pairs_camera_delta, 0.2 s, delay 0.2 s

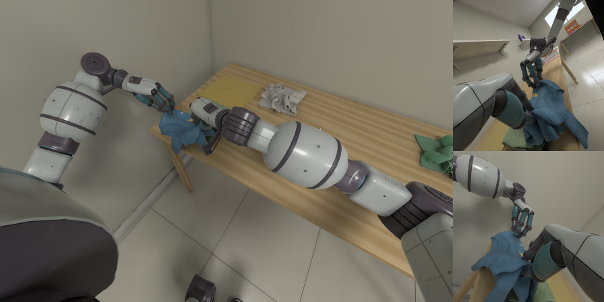R -97 -107 642, -23 17 96, -57 -82 1, 1, tips 20 43 154, 34 63 155, 7 66 156. L -237 -165 683, 47 51 72, -87 14 47, 0, tips 20 -46 154, 29 -66 156, 6 -65 155. Base. Head 26 54. Camera 1388, 0 -58 -81

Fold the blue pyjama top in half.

R: position x=-5 y=+26 z=+20 rotation rx=-2.0 ry=-0.8 rz=+0.6 grip=-1 thumb thumb_x=+4 thumb_y=+31 thumb_z=-13 index index_x=-5 index_y=-19 index_z=-9 middle middle_x=+0 middle_y=-12 middle_z=-6 | L: position x=-5 y=+25 z=+20 rotation rx=-1.8 ry=-0.7 rz=+0.6 thumb thumb_x=+5 thumb_y=-32 thumb_z=-13 index index_x=+0 index_y=+24 index_z=-10 middle middle_x=+1 middle_y=+11 middle_z=-6 | base forward=+0 left=+0 turn_left=+0.0
